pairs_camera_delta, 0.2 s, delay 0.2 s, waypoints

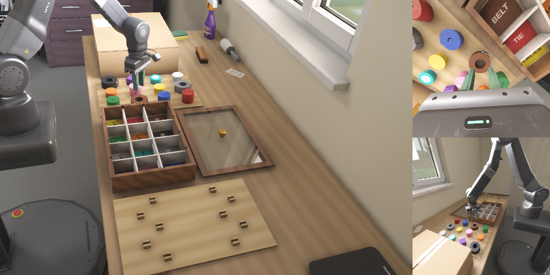R -265 -206 1432, -8 79 61, -42 53 -74, 30. Base. Camera 853, 8 -78 -62

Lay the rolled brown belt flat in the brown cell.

position x=-2 y=-4 z=+7 rotation rx=+0.3 ry=-0.2 rz=-0.1 grip=+40 | base forward=+0 left=+0 turn_left=+0.0
